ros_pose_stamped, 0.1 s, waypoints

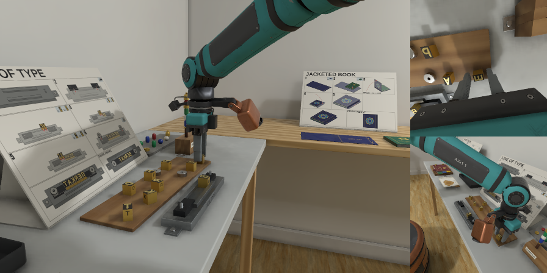R 648 -449 32, 0 0 -100, 15 -99 0, 36. Camera 330 274 262, 38 -90 -22, -92 -39 1
pose: {position: {x: 0.6477, y: -0.4488, z: 0.0321}, orientation: {x: -0.997, y: -0.073, z: 0.001, w: 0.001}}
gripper: {position: 0.0361}

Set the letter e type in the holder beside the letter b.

pose: {position: {x: 0.6475, y: -0.4488, z: 0.0301}, orientation: {x: -0.997, y: -0.078, z: 0.001, w: 0.001}}
